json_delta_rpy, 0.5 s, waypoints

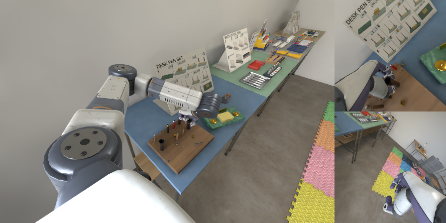R 470 -300 1012, 0 1 -100, 100 1 0, 11, tips 18 28 107, 18 66 108, 6 43 74, -10 40 66, -21 39 59. L 471 344 855, 0 -1 -100, -21 -98 0, 15, tips 15 -31 124, 24 -60 125, 6 -62 125, -10 -40 59, -21 -40 53. Head 51 43. Camera 102 64 1352, 46 56 -69, 78 -63 0

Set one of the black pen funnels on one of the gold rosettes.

{"right": {"position": {"x": -0.1, "y": -0.3, "z": 0.0}, "thumb": {"thumb_x": 0.0, "thumb_y": -0.1, "thumb_z": 0.0}, "index": {"index_x": -0.1, "index_y": 0.1, "index_z": 0.0}, "middle": {"middle_x": 0.0, "middle_y": 0.1, "middle_z": 0.2}, "ring": {"ring_x": 0.0, "ring_y": 0.0, "ring_z": -0.2}, "little": {"little_x": 0.5, "little_y": 0.2, "little_z": -0.5}}, "left": {"position": {"x": 79.8, "y": -25.9, "z": 21.6}, "rotation": {"roll": -0.1, "pitch": 0.0, "yaw": -6.7}, "grip": 0.00, "thumb": {"thumb_x": 1.0, "thumb_y": -14.0, "thumb_z": -4.0}, "index": {"index_x": -1.3, "index_y": 6.5, "index_z": -2.0}, "middle": {"middle_x": -0.2, "middle_y": 5.8, "middle_z": -2.3}, "ring": {"ring_x": 0.0, "ring_y": -1.6, "ring_z": -3.0}, "little": {"little_x": -0.2, "little_y": -1.7, "little_z": -2.1}}}
